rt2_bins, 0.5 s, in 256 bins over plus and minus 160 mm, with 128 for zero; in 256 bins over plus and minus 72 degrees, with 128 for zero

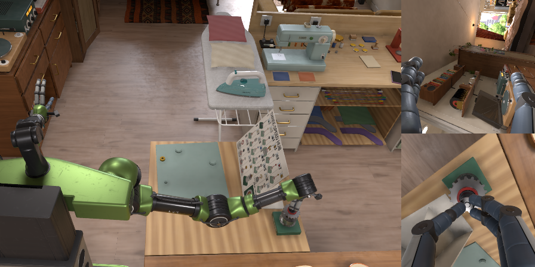R 250 -908 916, -1 -1 -100, -92 39 0, 4, tips 0 -12 146, 12 10 147, -12 9 147. L 642 220 1121, 95 0 32, 32 0 -95, 126, tips 0 75 145, 12 -74 147, -12 -74 147. Base. Camera -622 -440 2203, 70 -3 -71, 3 -100 7

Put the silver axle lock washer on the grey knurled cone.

0 128 128 127 128 128 128 255 128 125 128 128 130 128 128 130 128 128 128 128 128 128 128 0 128 128 128 128 128 128 128 128 128 128 128 128
